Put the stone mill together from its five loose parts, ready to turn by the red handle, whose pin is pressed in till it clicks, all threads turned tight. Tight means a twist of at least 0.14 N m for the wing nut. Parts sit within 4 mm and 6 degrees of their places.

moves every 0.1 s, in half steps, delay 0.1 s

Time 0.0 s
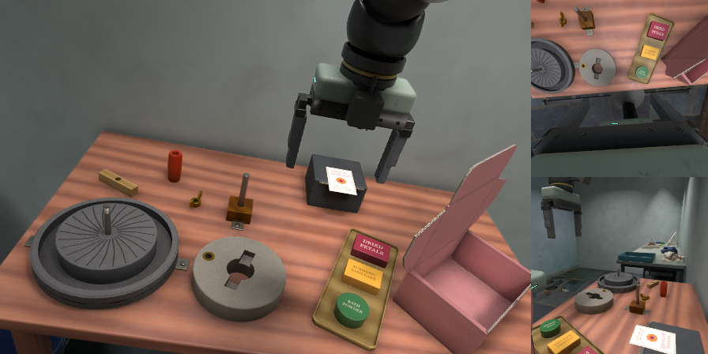C534 R533574361500600500600500497110e546484278

hold
R492504501
R479510506
R459524510500498500500
R440542514500496500462
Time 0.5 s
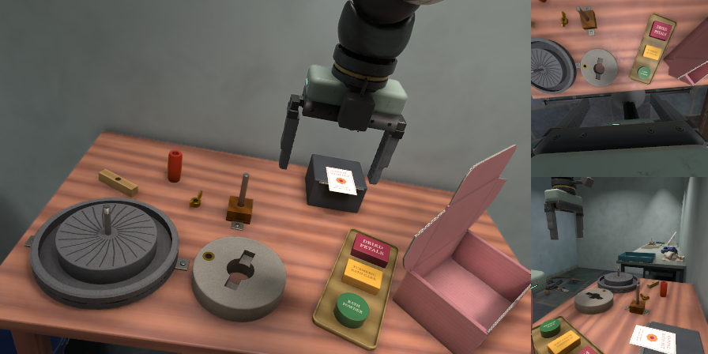C534 R530576362500600500600500497110e546484279

R430560517500496500500
R428570519500496500500
R430576517500496500500
R434580515
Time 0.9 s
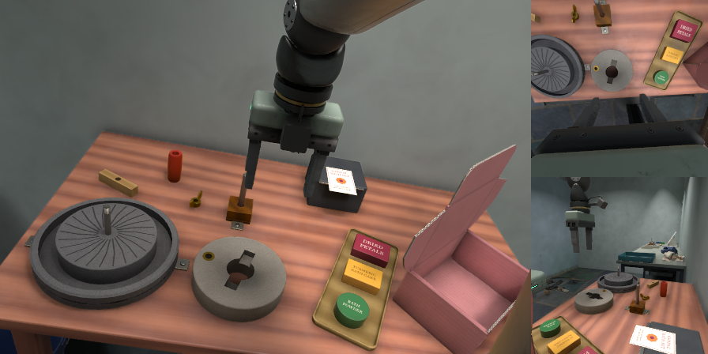C534 R515589366501600500600499500072e541486289

R442584514502496502500
R446588513
R457592510500496500500
R465594508500496500500
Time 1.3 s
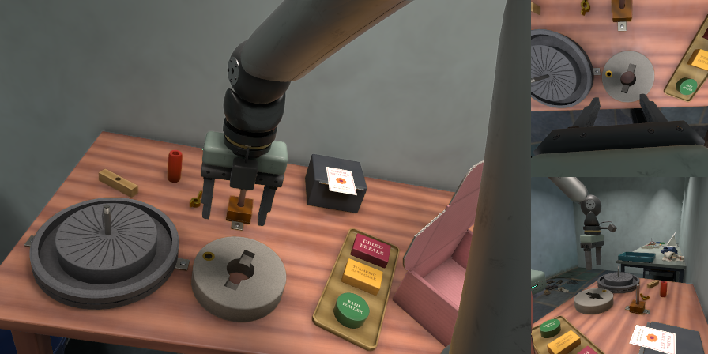C534 R502608368500600500600500502072e534491304

R477588506502496500500
R488578503500496500500
R494560501
R498538502
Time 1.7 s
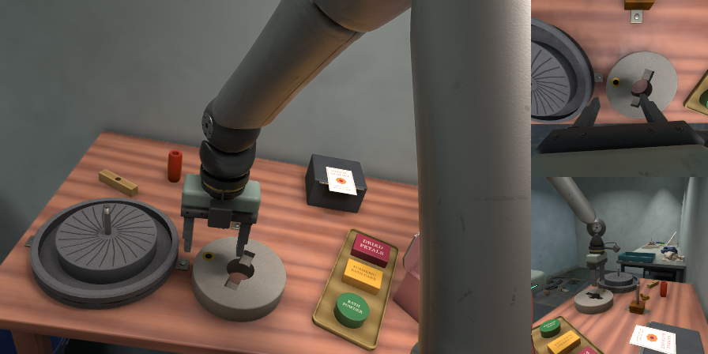C534 R498627369501600499600499505072e527498318

R500518498
hold
R500502500
hold
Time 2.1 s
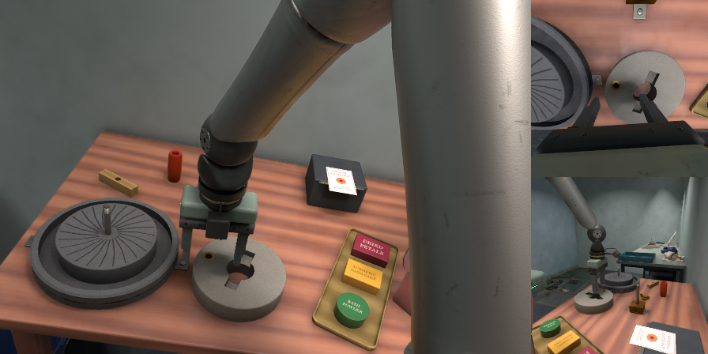C534 R497631369500600500600500505072e525501321

hold
R500508500
R502524500
R502538500
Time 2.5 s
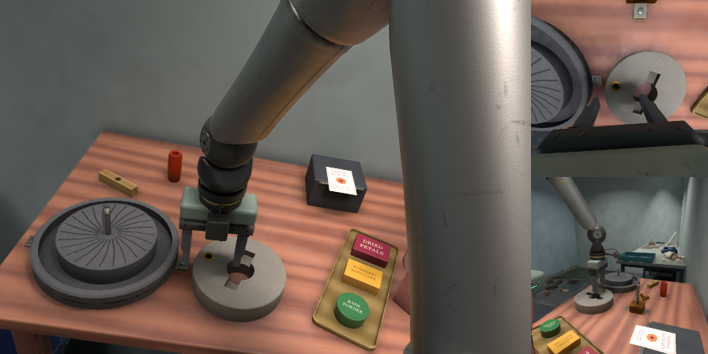C534 R497632369500600500600500505072e525501322

R500546500
R498540500
R500526500
R500516500
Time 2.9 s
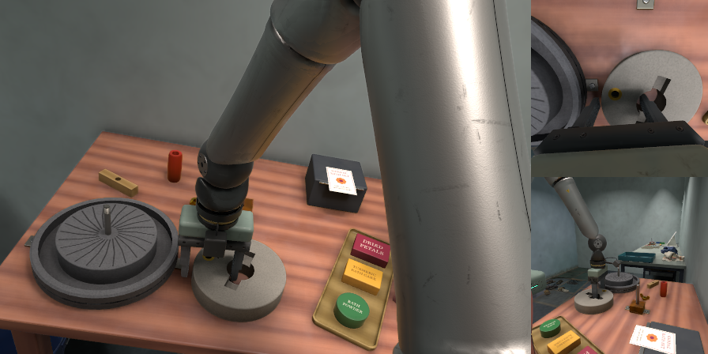C534 R497641369500600499600500505072e522506327

R500510500
hold
hold
R500500500502500500460
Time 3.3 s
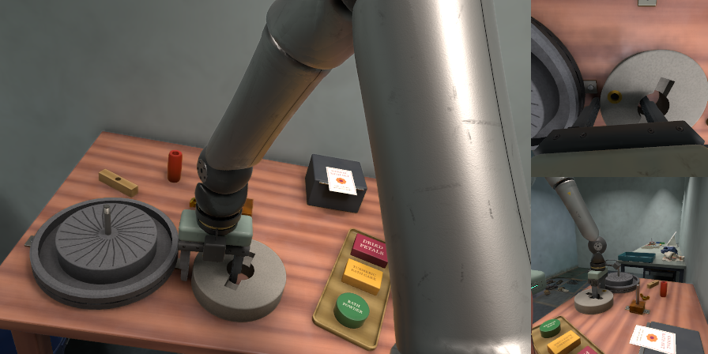C534 R498642369500600500600500505072e522507328

R500500500500500500460
R500500500500500500460
R500500500500500500490
R500500500500500500490
R500500500500500500490
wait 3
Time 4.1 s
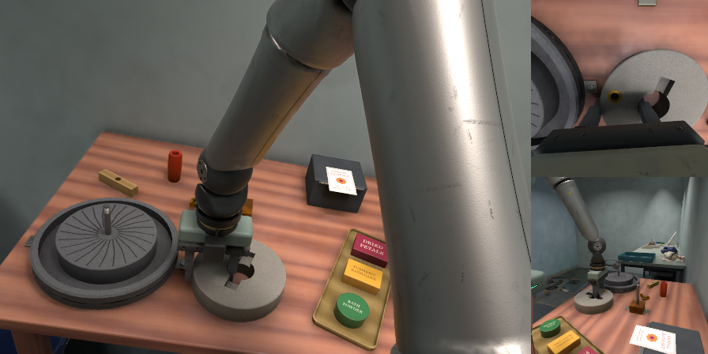C534 R497643369500600500600500505058e522507328

hold
R500490502
R500476502500502500500
R498452502500512500500
R498432504500524496500
R487424507501530494500
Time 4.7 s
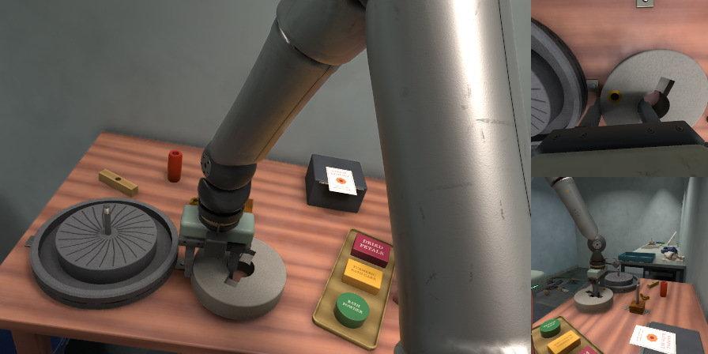C534 R497639369498600500600502501058e524505326

R477418512501534494500
R466424515500536496500
R458436518500534496500
R452450521498534496500
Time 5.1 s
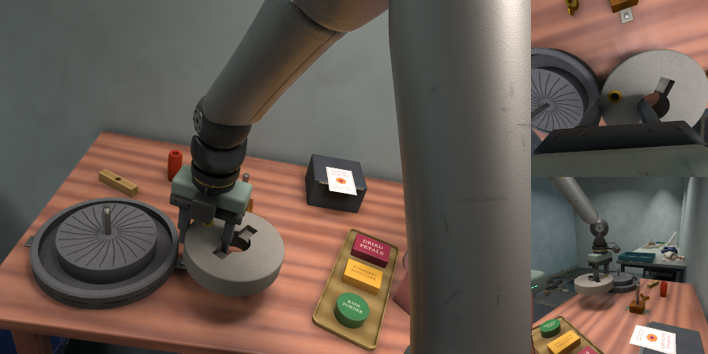C534 R492624371498600500597502475058e523499317

R447456523498534496500
R445460523500534496500
R443464524500534496500
R443468524498536496500
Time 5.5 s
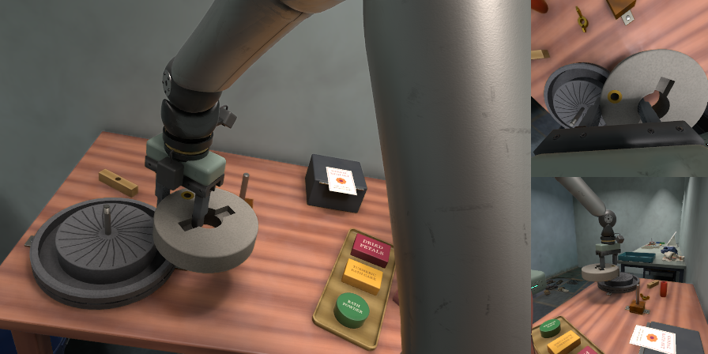C534 R481615376498600501586502449058e518500315

R441474526498536498500
R439476526498534498500
R439478526496534496500
R439482526496534496500
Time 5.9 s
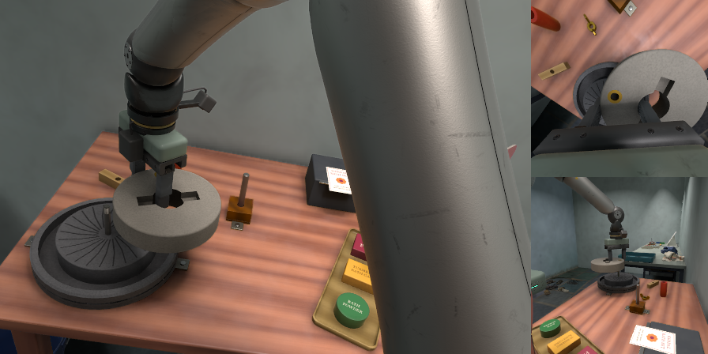C534 R467611382498600501569502427058e510504317

R439488524498534498500
R443494524498534498500
R448500521496530498500
R464512514496522500500
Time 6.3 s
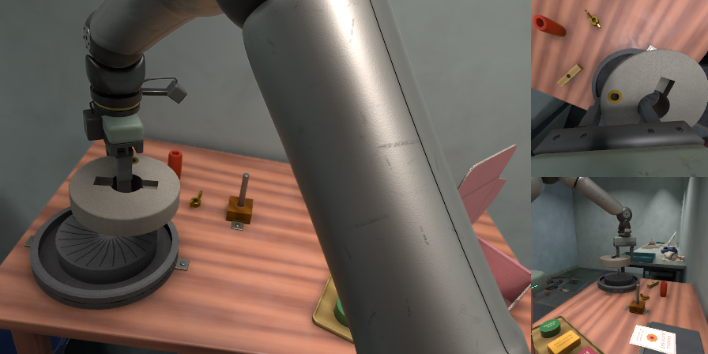C534 R454610388499600501546502411058e500512320

R483522506496514500500
R498532500
R500536498
R502526496
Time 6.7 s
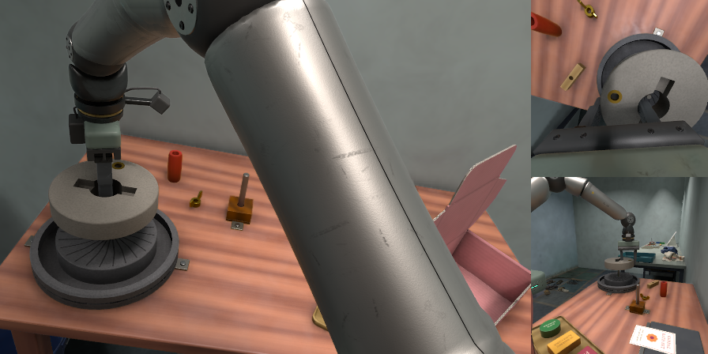C534 R448616390499600502535502407058e495517323

R502512496
R502498496
hold
R502490498494500497500
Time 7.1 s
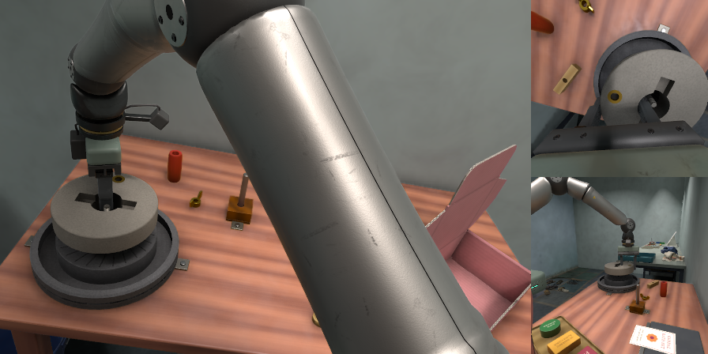C534 R448622390499600502536502407058e494520324

R500490498492500497500
hold
hold
hold
